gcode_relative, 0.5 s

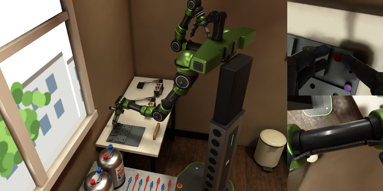R 275 -196 1551, 0 0 -100, 100 0 0, 126, tips 0 -75 146, 12 74 147, -12 74 147. L 651 388 904, 10 41 -90, 60 -75 -27, 18, tips 0 18 145, 12 -17 146, -12 -17 146. Base. Camera -663 1274 2261, 60 -56 -58, -71 -70 -5

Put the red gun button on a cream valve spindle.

T1 G91 G1 X-0.1 Y-0.3 Z0.0
T2 G91 G1 X2.7 Y-1.9 Z-7.8 A5.1 B-6.4 C10.8 S18.0
